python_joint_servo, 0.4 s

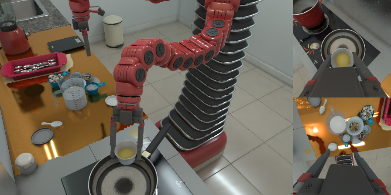R joints 36 37 -29 5 20 -40 46, 647 -66 276, 0 0 -100, -27 -96 0, 80. L joints 43 26 -18 11 -30 -32 33, 748 487 223, 35 45 -82, 79 -61 0, 65. Torso joints 687. Camera 907 871 799, -39 -65 -66, -85 52 0
right.servo_j([0.626, 0.646, -0.502, 0.085, 0.357, -0.693, 0.806])
right.gripper.move(0.080)
left.servo_j([0.752, 0.456, -0.316, 0.187, -0.521, -0.552, 0.577])
left.gripper.move(0.065)
torso.move(0.687)

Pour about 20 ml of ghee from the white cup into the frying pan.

left.servo_j([0.723, 0.398, -0.326, 0.222, -0.711, -0.493, 0.543])
left.gripper.move(0.063)
